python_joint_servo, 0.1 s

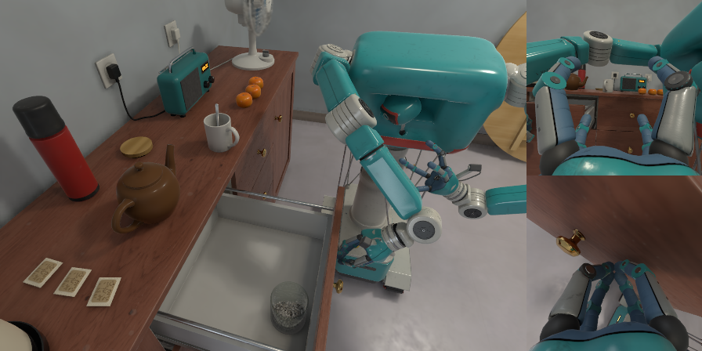R joints 103 7 -116 52 -90 93 69, 565 -139 103, 15 -70 -70, -98 0 -20, 4, tips 0 -9 124, 9 0 124, 0 9 124, -9 0 124. L joints 75 46 -111 117 -117 -66 -52, 313 14 252, 0 -86 52, -66 39 65, 111, tips 0 63 123, 62 0 123, 0 -62 123, -62 0 123. Torso joints 250. Camera 1022 -207 770, -71 -22 -67, -28 96 -2
right.servo_j([1.789, 0.127, -2.024, 0.911, -1.573, 1.619, 1.208])
right.gripper.move(0.004)
right.move_thumb(0.000, -0.009, 0.124)
right.move_index(0.009, 0.000, 0.124)
right.move_middle(0.000, 0.009, 0.124)
right.move_ring(-0.009, 0.000, 0.124)
left.servo_j([1.302, 0.807, -1.939, 2.049, -2.043, -1.150, -0.899])
left.gripper.move(0.111)
left.move_thumb(0.000, 0.063, 0.123)
left.move_index(0.062, 0.000, 0.123)
left.move_middle(0.000, -0.062, 0.123)
left.move_ring(-0.062, 0.000, 0.123)
torso.move(0.250)

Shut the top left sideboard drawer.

right.servo_j([1.799, 0.197, -2.039, 1.009, -1.587, 1.598, 1.242])
right.gripper.move(0.003)
right.move_thumb(0.000, -0.008, 0.123)
right.move_index(0.009, 0.000, 0.123)
right.move_ring(-0.008, 0.000, 0.123)
left.servo_j([1.302, 0.805, -1.938, 2.049, -2.040, -1.147, -0.900])
left.move_thumb(0.000, 0.062, 0.123)
